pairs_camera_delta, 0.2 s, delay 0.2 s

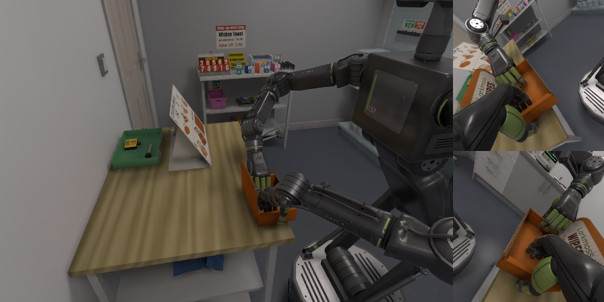R 129 136 919, 2 87 49, 16 49 -86, 55, tips 15 10 124, 21 83 126, 4 78 125, -12 84 121, -28 86 109. L 155 198 772, 2 85 53, 18 52 -84, 36, tips 15 -22 124, 21 -74 124, 4 -71 124, -12 -69 121, -27 -73 109. Base. Camera 1433, -2 -85 -52

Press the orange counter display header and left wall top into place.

R: position x=+3 y=+9 z=+14 rotation rx=+2.6 ry=-0.2 rz=-0.2 grip=+1 thumb thumb_x=+0 thumb_y=-1 thumb_z=+0 index index_x=+0 index_y=-2 index_z=+0 middle middle_x=+0 middle_y=+4 middle_z=+1 ring ring_x=+0 ring_y=+0 ring_z=+0 little little_x=+0 little_y=+0 little_z=+0 | L: position x=-1 y=-18 z=-28 rotation rx=-0.1 ry=+0.0 rz=+0.0 grip=-3 thumb thumb_x=+0 thumb_y=-1 thumb_z=+0 index index_x=+0 index_y=+4 index_z=+2 middle middle_x=+0 middle_y=+0 middle_z=+0 ring ring_x=-1 ring_y=-2 ring_z=+1 little little_x=+0 little_y=-1 little_z=+0 | base forward=+0 left=+0 turn_left=+0.0
